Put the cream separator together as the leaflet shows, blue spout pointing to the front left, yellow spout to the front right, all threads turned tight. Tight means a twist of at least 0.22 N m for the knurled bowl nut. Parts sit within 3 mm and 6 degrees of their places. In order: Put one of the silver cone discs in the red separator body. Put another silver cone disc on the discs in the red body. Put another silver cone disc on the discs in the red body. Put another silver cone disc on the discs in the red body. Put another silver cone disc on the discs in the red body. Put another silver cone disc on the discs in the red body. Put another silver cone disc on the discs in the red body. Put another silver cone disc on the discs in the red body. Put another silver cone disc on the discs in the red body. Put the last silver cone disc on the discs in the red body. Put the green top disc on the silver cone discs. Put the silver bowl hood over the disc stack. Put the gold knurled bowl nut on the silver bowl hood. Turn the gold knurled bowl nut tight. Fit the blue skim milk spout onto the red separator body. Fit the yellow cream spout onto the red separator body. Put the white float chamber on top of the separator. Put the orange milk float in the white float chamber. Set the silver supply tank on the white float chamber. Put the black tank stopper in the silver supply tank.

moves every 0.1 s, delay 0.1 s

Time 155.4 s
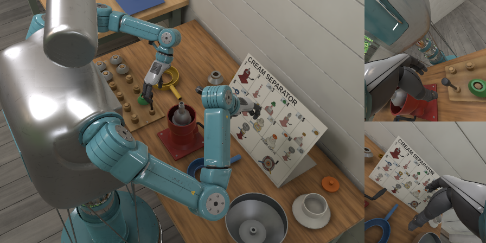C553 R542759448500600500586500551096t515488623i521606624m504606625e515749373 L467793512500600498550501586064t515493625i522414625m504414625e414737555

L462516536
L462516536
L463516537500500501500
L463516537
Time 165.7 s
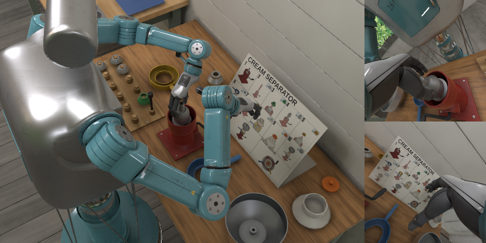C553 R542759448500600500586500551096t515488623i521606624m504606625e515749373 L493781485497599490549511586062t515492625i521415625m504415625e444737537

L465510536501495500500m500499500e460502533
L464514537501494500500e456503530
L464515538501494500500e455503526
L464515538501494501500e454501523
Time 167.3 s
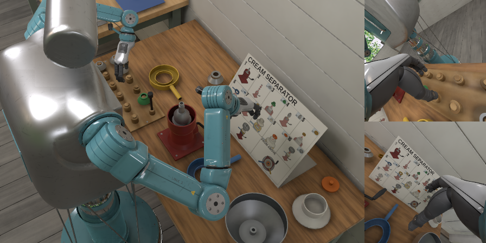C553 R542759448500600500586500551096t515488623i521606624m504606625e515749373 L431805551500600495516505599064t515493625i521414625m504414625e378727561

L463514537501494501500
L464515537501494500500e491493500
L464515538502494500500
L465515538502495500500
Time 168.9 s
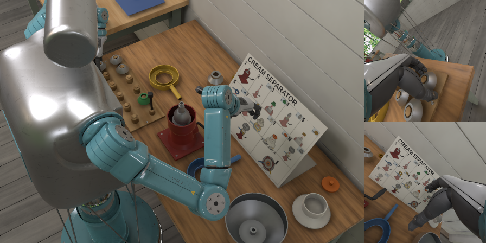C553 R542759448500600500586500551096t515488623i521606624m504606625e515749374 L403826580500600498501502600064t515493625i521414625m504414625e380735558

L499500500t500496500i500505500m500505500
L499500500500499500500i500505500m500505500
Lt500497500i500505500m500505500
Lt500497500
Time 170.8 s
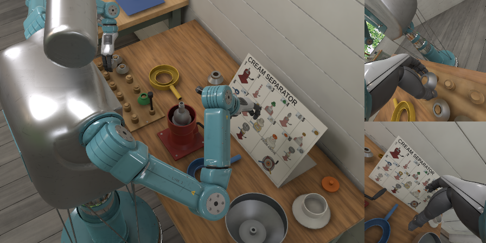C553 R542759448500600500586500551096t515488623i521606624m504606625e515749374 L424804558500600499500501600054t515489625i521421626m504421625e372721561

L538481461
L537481461
L538481461
L538481461
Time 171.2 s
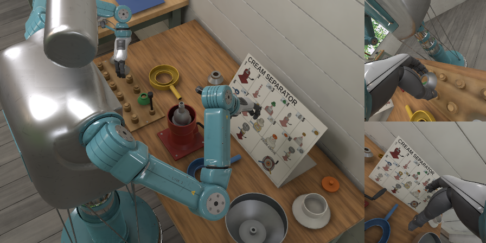C553 R542759448500600500586500551096t515488623i521606624m504606625e515749374 L440796541500600499500501600054t515489625i521421626m504421625e378724561

L537481462
L537481462
L537481461e536511499
L537481461e539509498
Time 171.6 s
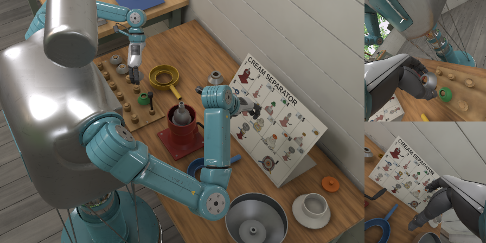C553 R542759448500600500586500551096t515488623i521606624m504606625e515749374 L455788525500600499500501600054t515489625i521421626m504421625e391730561

L537481461
L537481461
L538481462
L537481462
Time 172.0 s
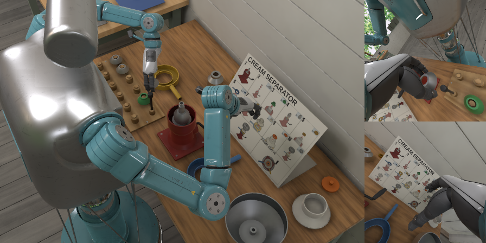C553 R542759448500600500586500551096t515488623i521606624m504606625e515749374 L473779506500600498500502600054t515489625i521421626m504421625e409733558

L537481461t501496500
L537482461
L536486462e546496479
L534490464
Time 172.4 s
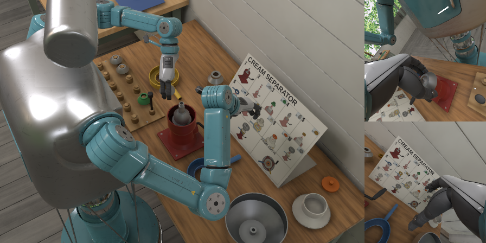C553 R542759448500600500586500551096t515488623i521606624m504606625e515749374 L487772492499600499500501600054t516489625i521421626m504421625e429734550

L528495471
L520500479
L510501489
hold
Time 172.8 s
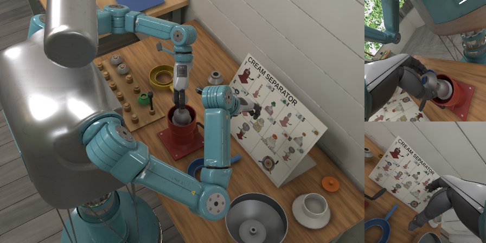C553 R542759448500600500586500551096t515488623i521606624m504606625e515749374 L496771482500600498500502600054t516489625i521421626m504421625e439733543

hold
L500500501
L500502500
L500510500
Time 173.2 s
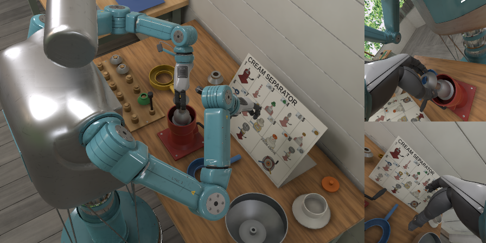C553 R542759448500600500586500551096t515488623i521606624m504606625e515749374 L496772482500600498500502600054t516489625i521421626m504421625e439733544

L500519500
L500525500501500500500
L500527500
L500526500
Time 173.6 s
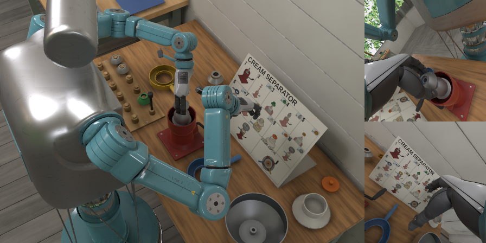C553 R542759448500600500586500551096t515488623i521606624m504606625e515749374 L496781482500600499500501600054t516489625i521421626m504421625e438738542

L500523500
L500518500t500496500m500502500
L500511500i500499500m500499500
L500505500m500499500
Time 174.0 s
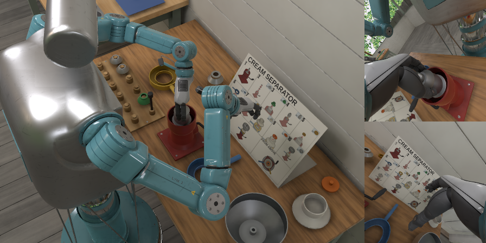C553 R542759448500600500586500551096t515488623i521606624m504606625e515749374 L496789482500600499500501600048t516485625i521423626m504422625e437741540

hold
hold
Lt499499499
Lt499502499i500497500m500498500
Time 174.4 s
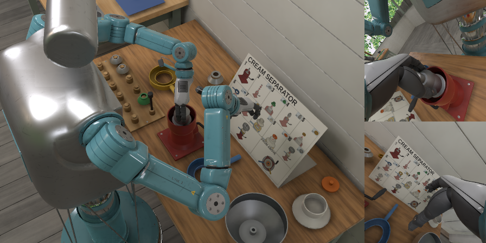C553 R542759448500600500586500551096t515488623i521606624m504606625e515749374 L496789482500600499500501600049t516485625i521422626m504421625e437741540

Lt499509500i500491500m500492500
Li500491500
Lt500505500i500495500
hold
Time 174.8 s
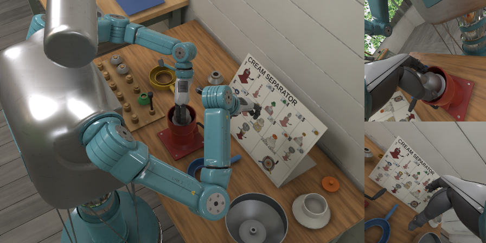C553 R542759448500600500586500551096t515488623i521606624m504606625e515749374 L496789483500600499500501600065t515493624i521413626m504413625e437741540

Li500501500
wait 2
L500499500
L500497500
L500488500
L500479500
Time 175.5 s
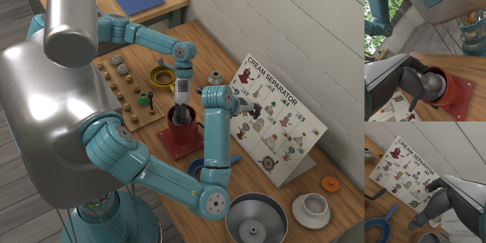C553 R542759448500600500586500551096t515488623i521606624m504606625e515749374 L496786483500600499500501600064t515493624i521414626m504413625e437740541

L499471501
L497467504500498500500
L491469512500495500500
L483476523500491500500
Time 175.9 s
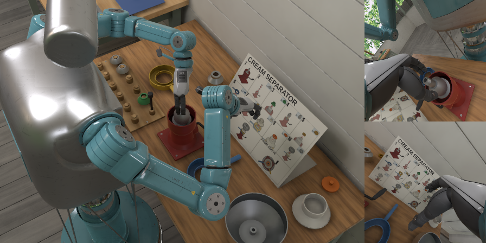C553 R543759448500600500586500551096t515488623i521606624m504606625e515749374 L493773486501600499495501600064t515493624i521414626m504413625e436735545

L476490533500487500500
L471504540499484501500
L469515542499483501500e444499525
L470521542500483500500e442497520
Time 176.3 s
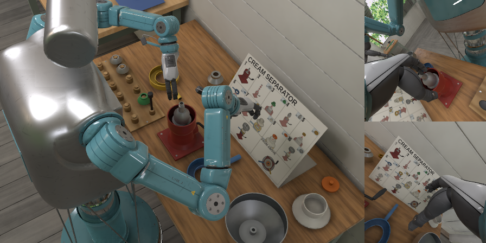C553 R542759448500600500586500551096t515488623i521606624m504606625e515749374 L483774500501600499475501597064t515493624i521414626m504413625e417734556

L470523541500483500500e443495515
L470523540500483500500
L470523540500484501500
L471523541500484500500
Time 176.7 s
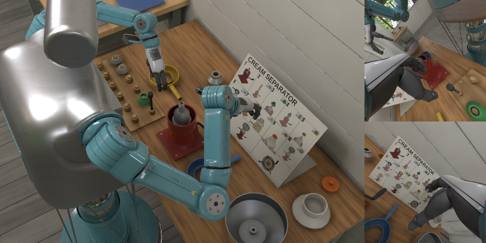C553 R542759448500600500586500551096t515488623i521606624m504606625e515749374 L470784517501600499452501588064t515493624i521414626m504413625e393731561

L471523541500484500500
L470523541500483500500
L470523541500483500500
L470524541500484500500
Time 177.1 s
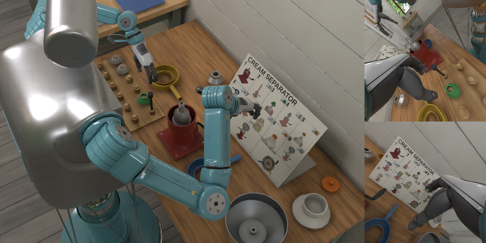C553 R542759448500600500586500551096t515488623i521606624m504606625e515749374 L458793535501600499432502573064t515493624i521414626m504413625e375724561

L471523540500484500500
L471523540500483500500
L470523541500483500500
L470523541500484500500
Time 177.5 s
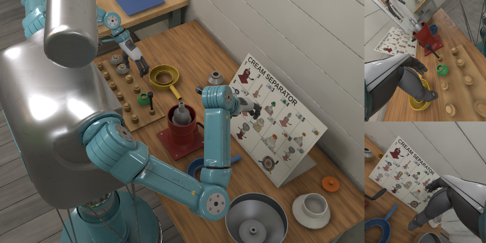C553 R542759448500600500586500551096t515488623i521606624m504606625e515749374 L443804554502600499415502552064t515493624i521414626m504413625e366718559

L470523541501484500500
L471524540501484500500
L474526536500485500500
L478527530500487500500
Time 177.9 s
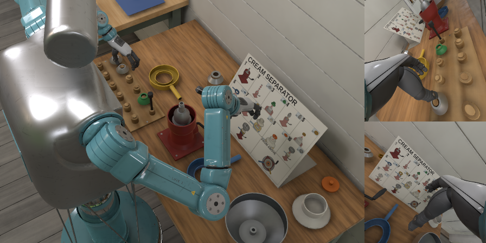C553 R542759448500600500586500551096t515488623i521606624m504606625e515749374 L433813569502600499406502534064t515493624i521414626m504413625e363718558

L485527519500492501500
L492526509501496501500
L498521503e507515499
L500515501
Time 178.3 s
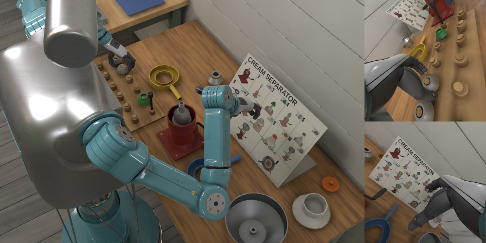C553 R542759448500600500586500551096t515488623i521606624m504606625e515749374 L429825574502600500404502527064t515493624i521414626m504413625e365725557

L501508500500500500500
hold
hold
hold
Lt500495500i500504500m500505500
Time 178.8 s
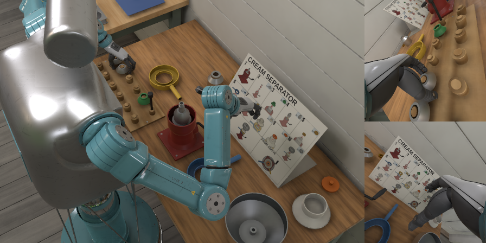C553 R542759448500600500586500551096t515488623i521606624m504606625e515749374 L429826574502600500404502526064t515493624i521414626m504414625e366727557

hold
Lt500495500i500504500m500505500
Lt500495500i500505500m500505500
Lt500498500i500501500m500501500
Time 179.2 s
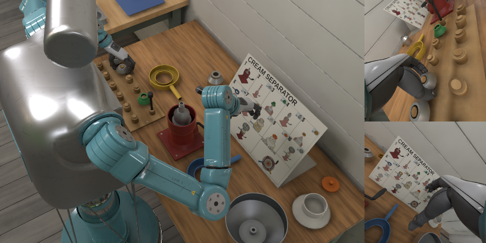C553 R542759448500600500586500551096t515488623i521606624m504606625e515749374 L429826574502600500404502526054t515488624i521419626m504419626e366727557

Lt500497500i500501500
L500494500t500495500i500502500m500501500
L500483500
L502474497m500503500
L506469491500501500500
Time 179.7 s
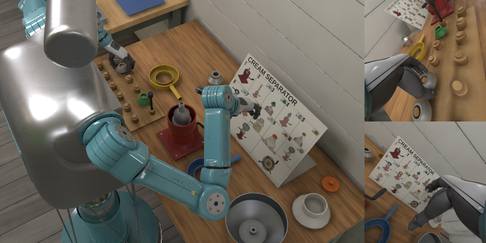C553 R542759448500600500586500551096t515488623i521606624m504606625e515749374 L429821574502600500404502526054t515487624i521419626m504419626e364721557

L513470482500502500500
L521473471500502500500m500502499
L527476463500503500500
L530477460499503499500
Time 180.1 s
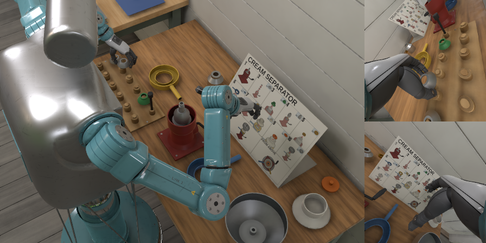C553 R542759448500600500586500551096t515488623i521606624m504606625e515749374 L436810565501600500404501529053t515487625i521419626m504419625e362714558

L530478459499503500500
L529479459499503500500
L529478459500503500500
L530478459500503500500
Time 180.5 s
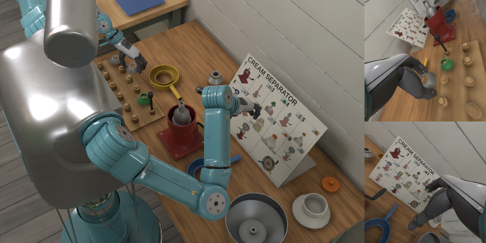C553 R542759448500600500586500551096t515488623i521606624m504606625e515749374 L450799545502600500406502534053t515487625i521419626m504419625e365716559

L530478460500503500500
L530478460499503499500
L529478460499503499500e526521502
L529478459500504500500e532522502
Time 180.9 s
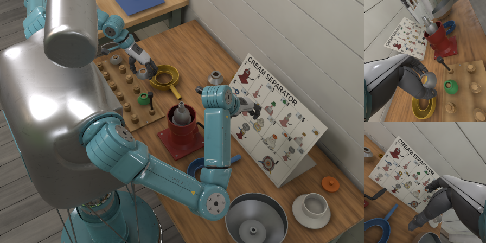C553 R542759448500600500586500551096t515488623i521606624m504606625e515749374 L462790528502600499408502538053t515487625i521419626m504419625e373724560

L530478459500504500500
L530478459500503500500
L529478460500503500500
L529478460500503500500
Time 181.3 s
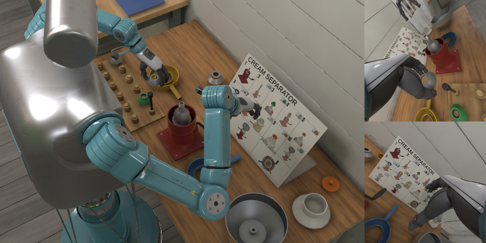C553 R542759448500600500586500551096t515488623i521606624m504606625e515749374 L473782513502600499409502542053t515487625i521419626m504419625e391734559

L530478459500504500500
L530479459500504500500
L529482459500503499500
L528488460500503499500
